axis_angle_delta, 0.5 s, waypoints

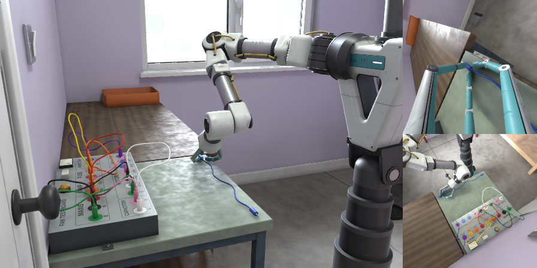R 365 -449 13, -9 -76 -64, 8 64 -77, 19, tips 0 -16 199, 15 5 199, -14 5 199. Base. Camera 767 720 474, -31 -91 -29, -95 32 -1

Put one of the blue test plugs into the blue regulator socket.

position: -0.1 -0.1 -0.1; rotation: 0.85 0.32 -0.43 0.2; gripper: 1.2; thumb: 0.0 -0.3 0.0; index: -2.3 -0.6 -0.8; middle: 2.2 -0.6 -0.8
base: 0.0 0.0 0.0
